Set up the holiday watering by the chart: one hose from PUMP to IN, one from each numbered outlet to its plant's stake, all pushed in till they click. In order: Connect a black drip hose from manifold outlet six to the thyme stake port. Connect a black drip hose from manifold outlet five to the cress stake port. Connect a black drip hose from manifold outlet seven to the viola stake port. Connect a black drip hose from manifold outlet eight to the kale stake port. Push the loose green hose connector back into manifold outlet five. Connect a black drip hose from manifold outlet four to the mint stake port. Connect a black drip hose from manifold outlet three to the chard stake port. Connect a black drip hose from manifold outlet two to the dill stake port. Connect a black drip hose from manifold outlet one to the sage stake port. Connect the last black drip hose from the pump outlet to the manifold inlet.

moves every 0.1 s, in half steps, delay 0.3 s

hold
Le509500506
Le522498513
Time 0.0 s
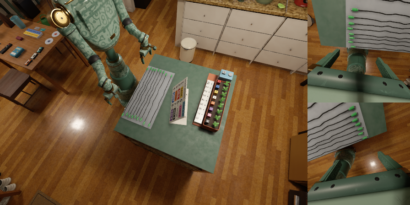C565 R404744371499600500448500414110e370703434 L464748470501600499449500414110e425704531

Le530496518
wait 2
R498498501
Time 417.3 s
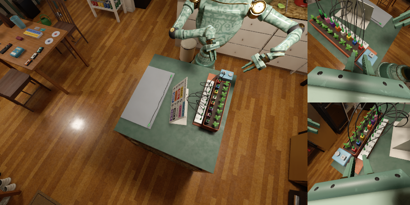C565 R597738447520571432404500471023e524720512 L649737421429570491487500599022e740703477

B501454494
B502449493
B502445493
B502441493
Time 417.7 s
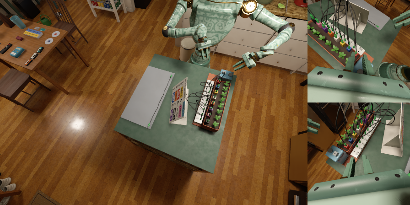C565 R583738452519571432404500473023e509720519 L635737425429570492489500599022e725703481

B502437492
B502435491
B502434491
B502433491
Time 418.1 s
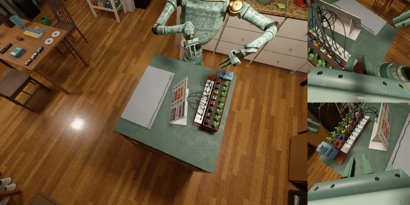C565 R556738462518571432403500475023e487720529 L607737434429570493491500600022e702703487

B502432492
B502432492
B502434491
B502436491
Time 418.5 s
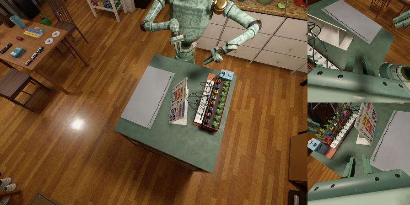C565 R527738474516571431403500477023e460720542 L578737444429570495494500600022e674703494

B502439492
B501442493
B501445493
B502450493
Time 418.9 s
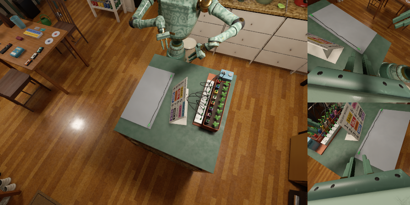C565 R499738486514571431402500480023e434720556 L549737456429570497496500600022e646703503

B502455494
B501461495
B501467496
B501473497
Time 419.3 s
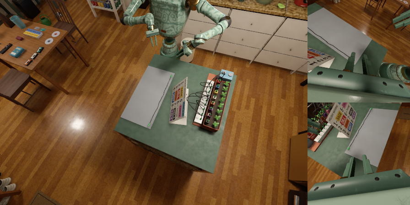C565 R476738497513571430402500482023e412720568 L525737465429570498498500600022e624703511

B501479497
B500486498
B500493499
B500496504
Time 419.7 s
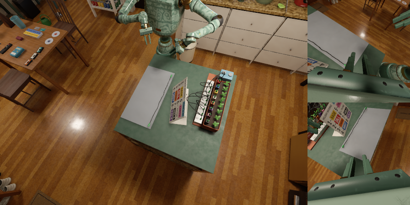C565 R463738503512571430401500483023e398720576 L512737471429570499499500600022e609703516

B501493513
B503487524
B504480536
B505473547
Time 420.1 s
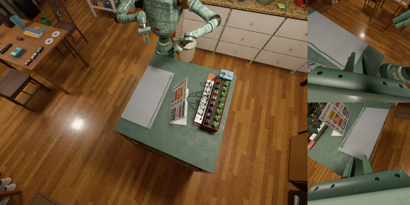C565 R461738504513571430402500482023e395720578 L510737472429570499499500600022e606703518

B507468556
B508463564
B509459571
B509456577
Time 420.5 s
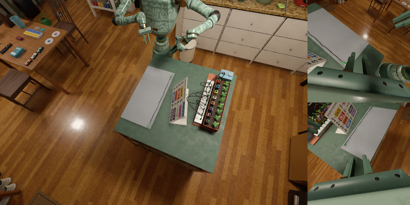C565 R464738503519571432404500473023e391720570 L516737476429570492489500599022e606703531

B510455580
B511454581
B511454580
B510456577
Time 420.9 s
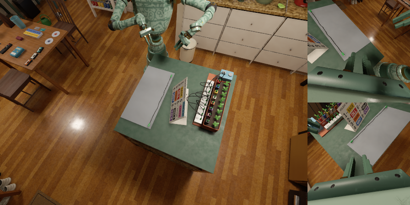C565 R470738502534571438413500451023e384720552 L527737487433570476466500594022e604703558

B509458573
B508461567
B507466559
B506471550
